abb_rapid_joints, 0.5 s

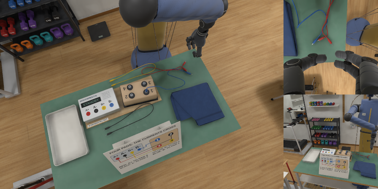R joints 91 -5 -115 111 -66 -8 14, 476 204 155, 0 1 -100, -99 -17 0, 21, tips 0 -23 159, 15 21 160, -15 21 160. Torso joints 928. Base. Camera 1032 -166 1047, -30 0 -95, 9 100 -3
MoveAbsJ [91.4,-5.0,-115.0,111.2,-65.8,-7.9,14.4], vmax, fine, tool0;
g_MoveTo 20.8;
Set_thumb [0.0,-22.7,159.0];
Set_index [15.2,20.9,160.2];
Set_middle [-15.2,20.5,159.9];
Set_torso [928.2];
Set_base [0.0,0.0,0.0];

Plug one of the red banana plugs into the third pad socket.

MoveAbsJ [90.3,-6.6,-121.2,109.1,-60.0,-9.4,-22.1], vmax, fine, tool0;
g_MoveTo 20.6;
Set_thumb [0.0,-22.4,159.2];
Set_index [15.2,21.0,160.1];
Set_middle [-15.2,20.6,159.8];
Set_base [0.0,-0.1,0.0];
